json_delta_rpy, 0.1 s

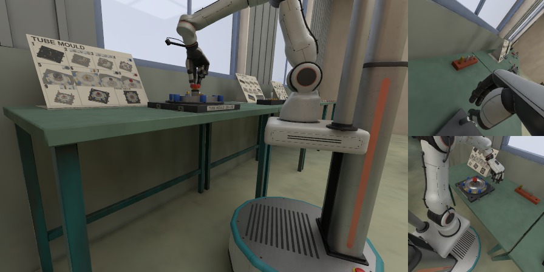R 597 -105 937, 0 -4 -100, -1 -100 4, 15, tips 21 46 176, 33 80 178, 9 84 178, -14 60 80, -31 59 73. Base. Camera 161 920 888, 33 -92 -21, -94 -34 3

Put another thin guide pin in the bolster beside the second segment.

{"arm": {"position": {"x": 7.7, "y": -26.8, "z": 2.0}, "grip": 0.27, "thumb": {"thumb_x": -0.1, "thumb_y": 1.6, "thumb_z": 0.1}, "index": {"index_x": -0.1, "index_y": 1.9, "index_z": -0.1}, "ring": {"ring_x": -0.9, "ring_y": 2.1, "ring_z": 2.9}, "little": {"little_x": 1.1, "little_y": -1.6, "little_z": 4.8}}}
